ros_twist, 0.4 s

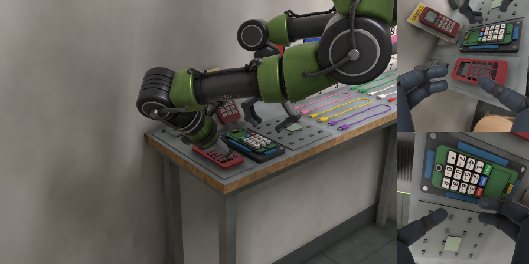R 401 35 38, 11 8 -99, 93 36 13, 42, tips 0 -30 129, 12 29 131, -12 29 131. L 397 222 83, 55 -66 -52, -80 -24 -54, 40, tips 0 29 130, 12 -28 131, -12 -28 131. Base. Camera -349 811 534, 72 -54 -42, -61 -79 -3

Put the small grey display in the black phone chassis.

right_twist: {linear: {x: 0.008, y: -0.095, z: -0.004}, angular: {x: 0.17, y: 0.13, z: -1.59}}
right_gripper: {position: 0.042}
right_thumb: {thumb_x: 0.000, thumb_y: 0.000, thumb_z: 0.000}
right_index: {index_x: 0.000, index_y: 0.000, index_z: 0.000}
right_middle: {middle_x: 0.000, middle_y: 0.000, middle_z: 0.000}
left_twist: {linear: {x: -0.001, y: -0.001, z: 0.001}, angular: {x: 0.00, y: 0.00, z: 0.00}}
left_gripper: {position: 0.040}
left_thumb: {thumb_x: 0.000, thumb_y: 0.000, thumb_z: 0.000}
left_index: {index_x: 0.000, index_y: 0.000, index_z: 0.000}
left_middle: {middle_x: 0.000, middle_y: 0.000, middle_z: 0.000}
cmd_vel: {linear: {x: -0.001, y: -0.001}, angular: {z: -0.001}}
